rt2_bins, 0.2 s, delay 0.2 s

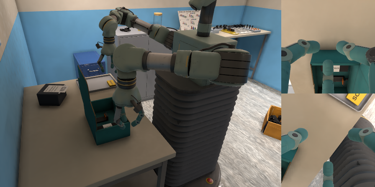R 430 -250 164, 0 0 -100, -100 1 0, 68, tips 0 -42 147, 36 21 147, -36 21 146. L 524 241 165, 0 0 -100, 86 50 0, 29, tips 0 23 146, 19 -12 146, -20 -11 146. Base. Camera 726 757 602, -38 -78 -50, -91 42 3

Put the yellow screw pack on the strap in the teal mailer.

0 120 107 97 128 128 128 133 128 128 128 128 128 128 128 128 128 128 128 128 128 128 128 202 128 128 128 128 128 128 128 128 128 128 128 128
